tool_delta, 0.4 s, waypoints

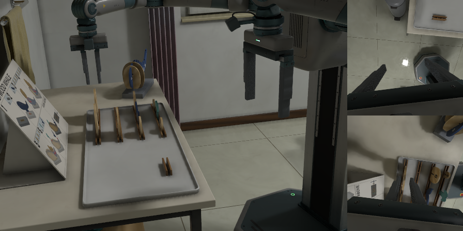R -315 462 1572, 1 100 0, 99 -1 16, 30. L 199 368 995, 0 100 0, -39 0 92, 128. Base. Camera 1353, -2 36 93, 100 5 0

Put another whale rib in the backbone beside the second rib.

R499498545501500500500 L500500500500500500500 B500500500
